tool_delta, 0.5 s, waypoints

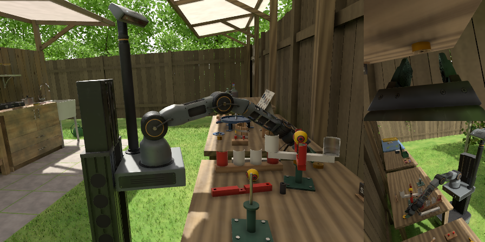R 595 417 1092, 69 68 -25, 35 -1 94, 58. Base. Camera 468, -1 19 98, 100 5 0

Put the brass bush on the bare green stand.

R504495521 B500500499
